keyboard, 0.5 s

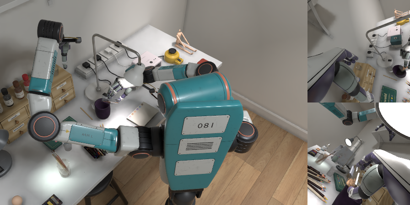R -130 1122 1042, -64 65 -41, -54 -76 -35, 58, tips 15 10 122, 24 82 123, 7 83 123, -8 28 65, -17 31 57. L -306 826 986, 0 100 0, 11 0 -99, 93, tips 15 10 122, 21 -103 119, 4 -105 123, -13 -106 119, -28 -101 98. Camera 1277, 4 74 67, 100 -6 0

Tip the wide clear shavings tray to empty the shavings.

R> a32 r5 s11 k14 e2 l7 x15
